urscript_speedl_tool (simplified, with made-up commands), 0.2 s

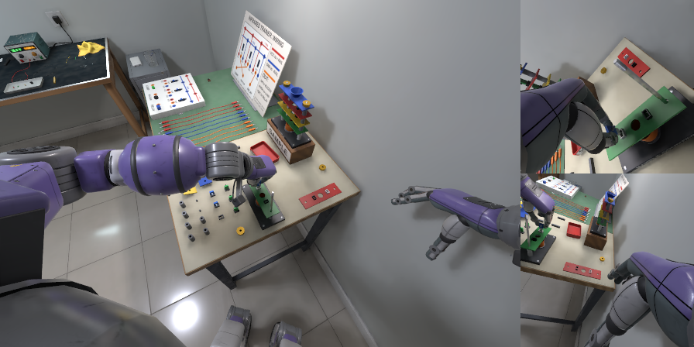R 322 404 154, -17 99 -3, -16 0 99, 96, tips 15 -12 123, 21 106 124, 4 106 125, -13 107 122. L -4 513 333, -13 97 22, -89 -2 -46, 2, tips 16 -35 124, 16 -58 126, 7 -45 63, -10 -43 56. Base. Camera 605, 0 82 58, 100 0 0

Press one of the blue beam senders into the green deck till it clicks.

right: speedl(in_tool([0.000, 0.000, 0.000, 0.00, 0.00, 0.00]), a=5)
right: rq_move(0)
right: set_thumb([0.000, 0.000, 0.000])
right: set_index([0.000, 0.000, 0.000])
right: set_middle([0.000, 0.000, 0.000])
right: set_ring([0.000, 0.000, 0.000])
left: speedl(in_tool([0.019, 0.025, -0.087, 0.00, 0.00, 0.00]), a=5)
left: rq_move(255)
left: set_thumb([-0.003, 0.006, 0.000])
left: set_index([0.000, 0.000, 0.000])
left: set_middle([0.000, 0.000, 0.000])
left: set_ring([0.000, 0.000, 0.000])
set_base([0.000, 0.000, 0.00])
